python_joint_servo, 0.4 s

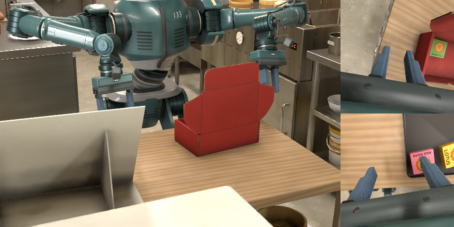R joints 119 57 -118 110 -85 72 -139, 473 -267 108, 21 4 -98, 14 -99 0, 78. L joints 103 60 -96 116 80 -75 68, 492 233 137, 43 -7 -90, 13 -98 14, 27. Torso joints 335. Base. Camera 1891 -652 680, -87 34 -36, 36 93 0
right.servo_j([2.073, 1.002, -2.063, 1.914, -1.481, 1.260, -2.425])
right.gripper.move(0.078)
left.servo_j([1.804, 1.040, -1.667, 2.023, 1.393, -1.308, 1.184])
left.gripper.move(0.027)
torso.move(0.335)
base.move(0.000, 0.000, 0.000)

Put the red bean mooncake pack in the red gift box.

right.servo_j([2.091, 1.180, -2.117, 1.936, -1.525, 1.266, -2.572])
right.gripper.move(0.081)
left.servo_j([1.806, 1.039, -1.666, 2.022, 1.395, -1.311, 1.183])
torso.move(0.333)
